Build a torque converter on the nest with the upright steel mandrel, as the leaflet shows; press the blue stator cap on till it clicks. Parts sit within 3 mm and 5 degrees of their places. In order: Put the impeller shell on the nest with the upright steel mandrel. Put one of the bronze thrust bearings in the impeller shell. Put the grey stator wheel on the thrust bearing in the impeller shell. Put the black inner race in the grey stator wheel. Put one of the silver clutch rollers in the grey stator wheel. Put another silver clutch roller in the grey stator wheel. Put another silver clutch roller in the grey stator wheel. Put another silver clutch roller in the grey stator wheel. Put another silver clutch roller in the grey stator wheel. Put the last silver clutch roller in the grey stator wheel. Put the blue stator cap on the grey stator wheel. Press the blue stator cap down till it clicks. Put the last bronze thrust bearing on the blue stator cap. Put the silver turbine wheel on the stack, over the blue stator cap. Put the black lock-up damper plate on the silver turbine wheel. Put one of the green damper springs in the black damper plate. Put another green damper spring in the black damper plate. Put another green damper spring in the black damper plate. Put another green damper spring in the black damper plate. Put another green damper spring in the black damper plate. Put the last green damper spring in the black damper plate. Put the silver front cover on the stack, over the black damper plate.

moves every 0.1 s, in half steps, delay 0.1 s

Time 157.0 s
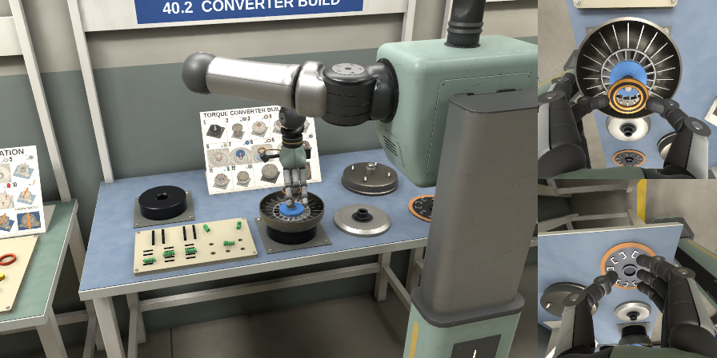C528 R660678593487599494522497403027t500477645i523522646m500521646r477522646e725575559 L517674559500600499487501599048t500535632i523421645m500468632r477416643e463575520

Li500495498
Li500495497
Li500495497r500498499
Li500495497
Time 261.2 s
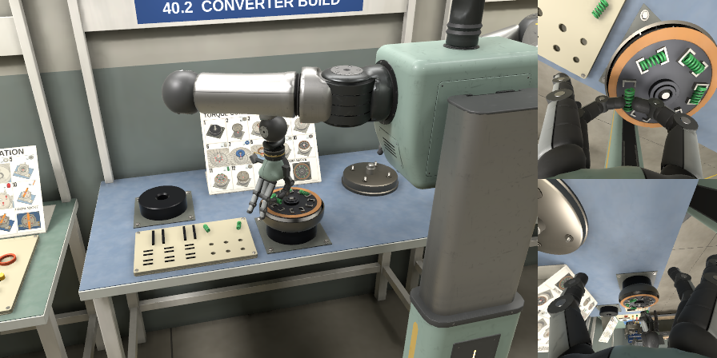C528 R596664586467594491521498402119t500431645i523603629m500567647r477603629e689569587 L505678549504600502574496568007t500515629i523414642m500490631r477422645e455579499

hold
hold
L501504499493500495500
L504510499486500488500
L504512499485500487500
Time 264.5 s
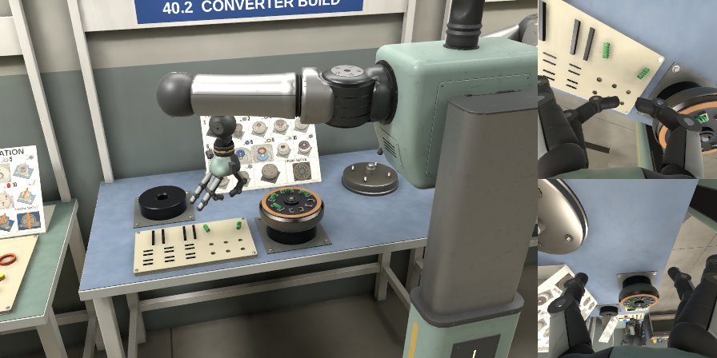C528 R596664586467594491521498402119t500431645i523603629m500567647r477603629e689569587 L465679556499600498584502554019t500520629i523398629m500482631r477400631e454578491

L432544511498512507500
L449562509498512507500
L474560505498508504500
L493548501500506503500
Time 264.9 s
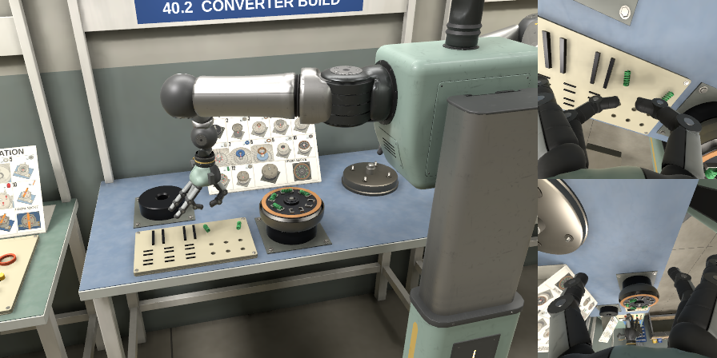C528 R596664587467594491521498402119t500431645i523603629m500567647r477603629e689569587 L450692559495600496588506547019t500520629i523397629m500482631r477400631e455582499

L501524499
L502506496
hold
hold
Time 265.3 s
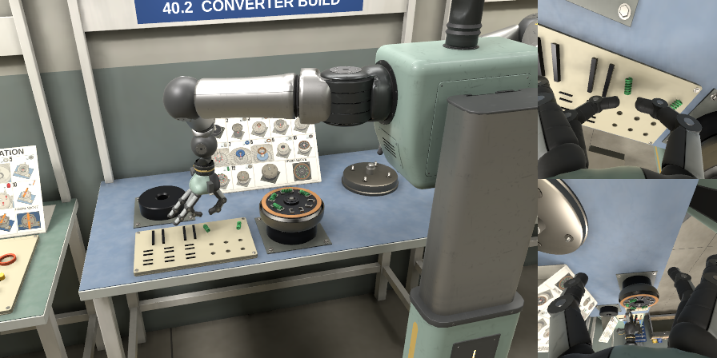C528 R596664586467594491521498402119t500431645i523603629m500567647r477603629e689569587 L450695559495600496589507545019t500520629i523397629m500482631r477400631e455583500

hold
hold
L503498500
hold
L504496499
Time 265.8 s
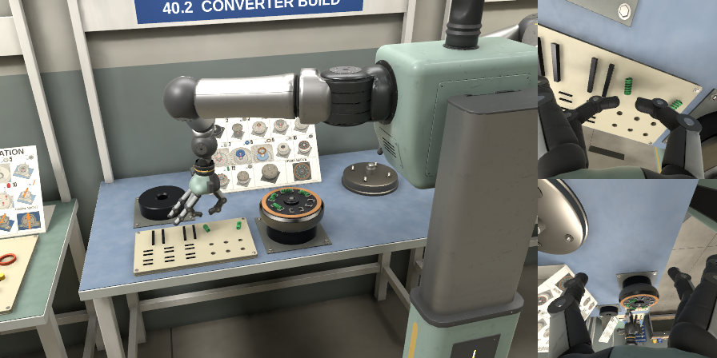C528 R596664587467594491521498402119t500431645i523603629m500567647r477603629e689569587 L450695559494600496589507546019t500520629i523397629m500482631r477400631e455583499

hold
hold
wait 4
L502518496
L500540492
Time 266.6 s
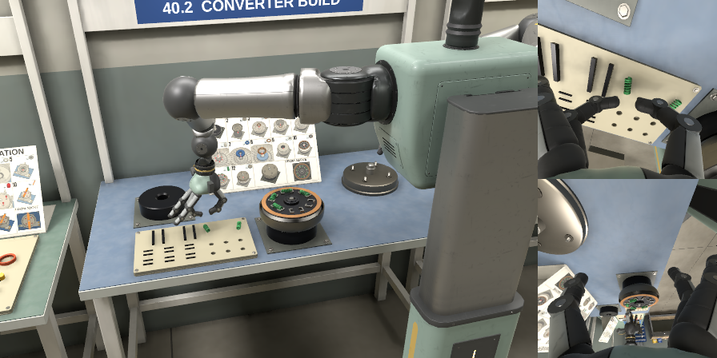C528 R596664586467594491521498402119t500431645i523603629m500567647r477603629e689569587 L450695559494600496589507546019t500520629i523397629m500482631r477400631e455583499

L500546492
L502540496e506512521
L502530496
L501518499
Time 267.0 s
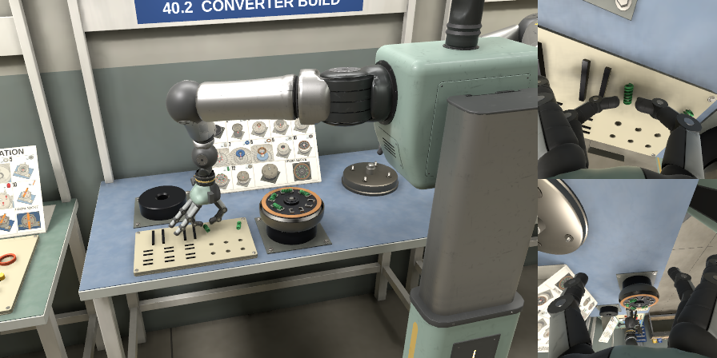C528 R596664586467594491521498402119t500431645i523603629m500567647r477603629e689569587 L450706558495600496589507546019t500520629i523397629m500482631r477400631e457587503

L503508497
hold
hold
hold
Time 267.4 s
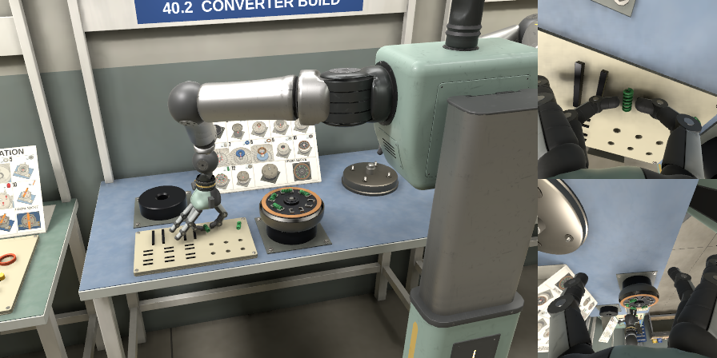C528 R596663586467594491521498402119t500431645i523603629m500567647r477603629e689569587 L450707558495600496589507546019t500520629i523397629m500482631r477400631e457587504

Lt500498500m500502500r500498498
Lt500495500m500505500
Lm500505500
Lt500496500m500505500
Lt500497500m500505500r500497497
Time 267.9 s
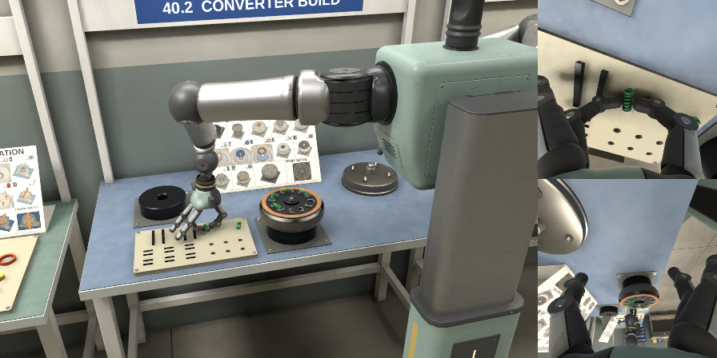C528 R596664586467594491521498402119t500431645i523603629m500567647r477603629e689569587 L450707558495600496589507546011t500516629i523397629m500486631r477401632e457587504

Lt500497500m500505500
Lt500501499m500502498
Lt500499498i500503503m500505496r500499499
Lt500497497i500506505m500507495r500502502
Li500506505r500505504
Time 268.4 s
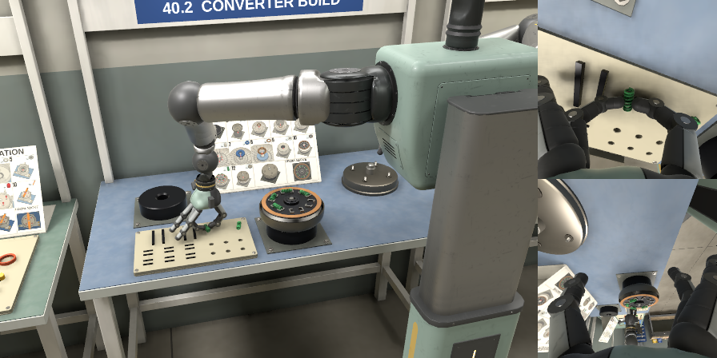C528 R596664586467594491521498402119t500431645i523603629m500567647r477603629e689569587 L450707558495600496589507546008t500515629i523398630m500489630r477401633e457587503

L501496499t500495498i500506505m500507497r500506505
L501482499500498500500i500506505r500506504
L501464499500494500500i500506505r500505503
L501440499500482500500i500506504r500503502
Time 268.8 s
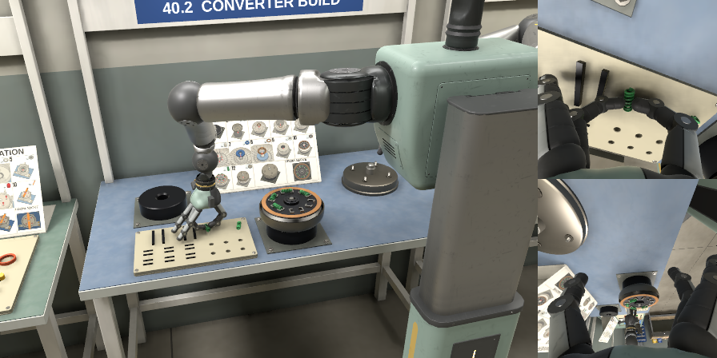C528 R596664587467594491521498402119t500431645i523603629m500567647r477603629e689569587 L450705558495600496588506547007t500515629i523406636m500489630r477410639e456586502

L503418500501472499500
L506404497501466499500t500495497i500503502m500508496
L511406498501464499500i500504502
L526416495503462497500
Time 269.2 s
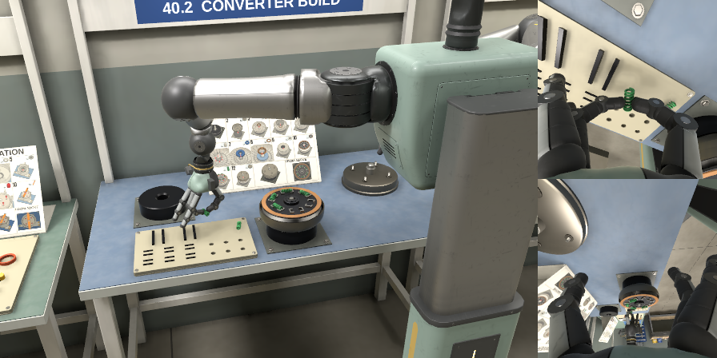C528 R596664586467594491521498402119t500431645i523603629m500567647r477603629e689569587 L450690558496600496579505561007t500515629i523411640m500489630r477414642e455582496

L540436490501464499500
L559456487501464499500i500504502
L576472485501464499500i500505502
L590484483503464497500e499496496
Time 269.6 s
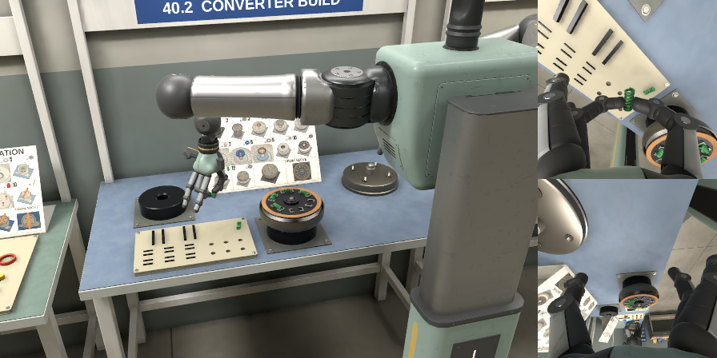C528 R596664586467594491521498402119t500431645i523603629m500567647r477603629e689569587 L458676556498600498559503581007t500515629i523415642m500489630r477414642e454579490

Re499504501 L599494480503464497500i500504502e501494507
L606498479503462497500
L603500479501462499500
L600500479503464500500
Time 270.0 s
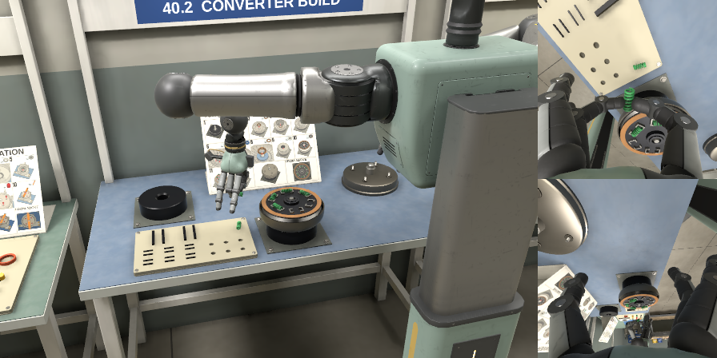C528 R596664586467594491521498402119t500431645i523603629m500567647r477603629e689569587 L482674552500600500531500595007t500515629i523421645m500489630r477413642e454578490

L603500479504464499500
L603498479504462499500
Re500500500 L604498478503462500500e511500563
L599500480503464500500e517498574
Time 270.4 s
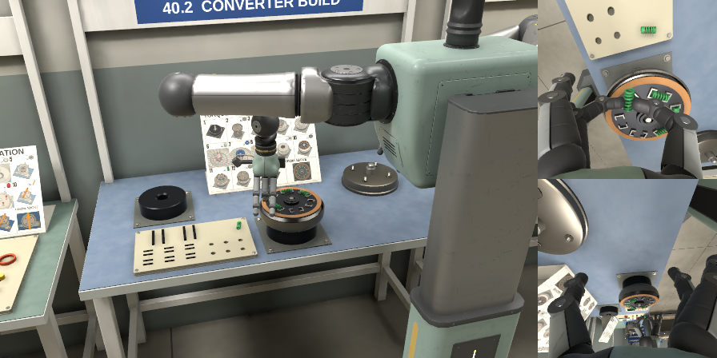C528 R596663586467594491521498402119t500431645i523603629m500567647r477603629e689569587 L504674547500600502503498600007t500515629i523421645m500489630r477413642e455579500

L586502484501468499500e521492576
L557514488501474499500e519494559
L530522491501480499500
L510514493
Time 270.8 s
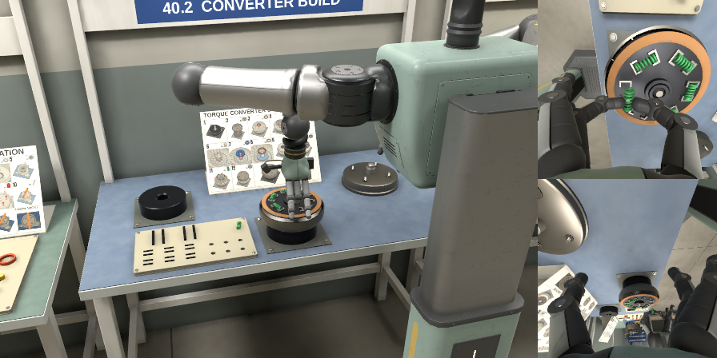C528 R596664587467594491521498402119t500431645i523603629m500567647r477603629e689569587 L519676545499600503483497598007t500515629i523421645m500489630r477413642e459578511

hold
hold
hold
hold
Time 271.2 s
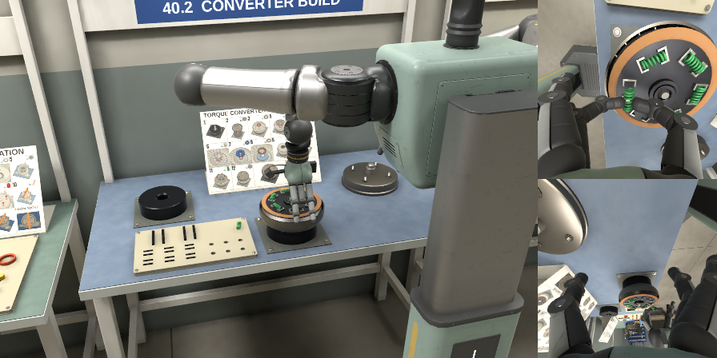C528 R596663586467594491521498402119t500431645i523603629m500567647r477603629e689569587 L520678544500600503479497598007t500515629i523421645m500489630r477413641e459579512

hold
hold
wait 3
L500500497
Lt500494497i500501500m500507497r500498499
